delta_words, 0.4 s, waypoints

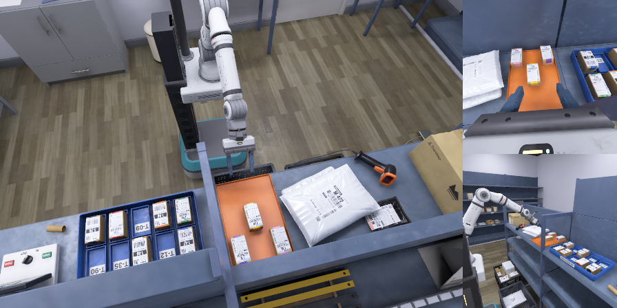R 27 911 426, 9 68 -72, -98 -5 -18, 68. Base. Camera 1112, -1 88 48, 100 1 0

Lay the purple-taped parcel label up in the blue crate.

R left 12 down 66 near 141 tipnear 1 B500500500
